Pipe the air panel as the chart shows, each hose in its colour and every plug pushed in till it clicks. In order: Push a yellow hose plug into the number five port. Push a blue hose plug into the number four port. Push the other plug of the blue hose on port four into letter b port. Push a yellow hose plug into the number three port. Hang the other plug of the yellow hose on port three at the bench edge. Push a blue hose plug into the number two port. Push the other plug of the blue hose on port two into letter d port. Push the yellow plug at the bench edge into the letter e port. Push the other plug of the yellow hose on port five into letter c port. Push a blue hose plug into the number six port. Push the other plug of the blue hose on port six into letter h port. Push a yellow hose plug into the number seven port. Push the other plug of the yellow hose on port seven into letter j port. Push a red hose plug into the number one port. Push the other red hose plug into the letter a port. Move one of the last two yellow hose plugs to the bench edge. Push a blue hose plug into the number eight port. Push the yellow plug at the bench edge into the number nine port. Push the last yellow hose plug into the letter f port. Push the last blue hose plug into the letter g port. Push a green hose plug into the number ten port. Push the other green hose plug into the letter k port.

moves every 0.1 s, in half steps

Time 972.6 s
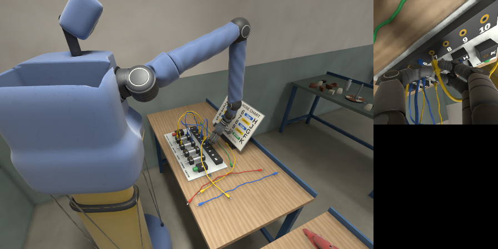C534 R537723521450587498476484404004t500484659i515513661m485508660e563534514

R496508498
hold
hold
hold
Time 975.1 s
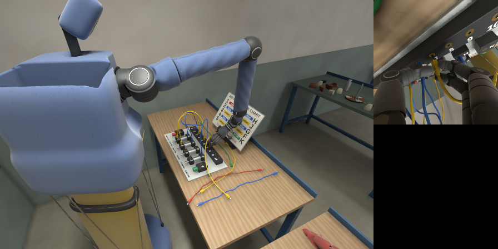C534 R537727522428569490483469407004t500484659i515513661m485508660e576554498

R493504497
R493502497e509516484
R494502498e512518477
R498502499e512520477
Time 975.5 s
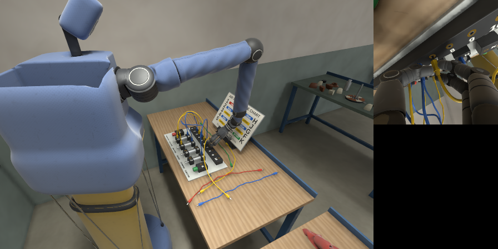C534 R536728522428569490483469407004t500484659i515513661m485509660e577555495

R499502497
hold
hold
hold
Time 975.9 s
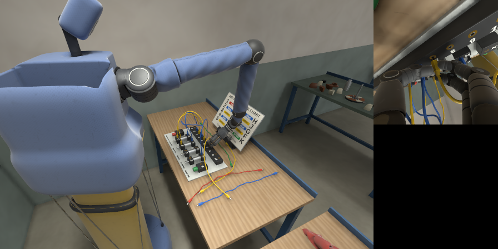C534 R537729522428569490483469407004t500484659i515513661m485509660e578556494

hold
hold
Rt500503499i500496499
R494498498t500506497i500493497m500497498
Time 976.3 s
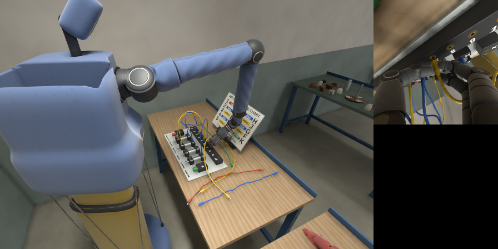C534 R537729522428569490483469407004t500484659i515513661m485509660e578556494

Rt500509495i500490495m500494497
Rt500512493i500488494m500492496
R497500497
R497504497
